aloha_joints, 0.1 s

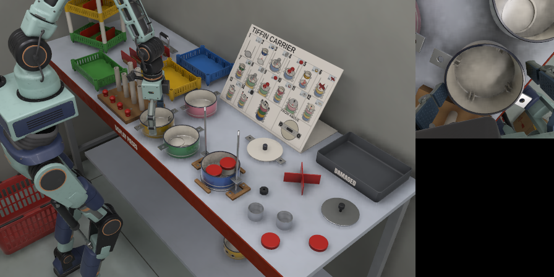R joints 7 34 -32 129 41 27 -27, 331 -211 33, 0 0 -100, -70 -71 0, 138. Torso joints 405. Base. Camera -351 -1339 1011, 49 61 -63, 78 -63 0
[0.118, 0.589, -0.561, 2.254, 0.713, 0.474, -0.478, 1.00, 0.405, 0.000, 0.000, 0.000]

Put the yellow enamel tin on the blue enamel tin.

[0.133, 0.597, -0.544, 2.255, 0.727, 0.459, -0.492, 1.00, 0.405, 0.000, 0.000, 0.000]
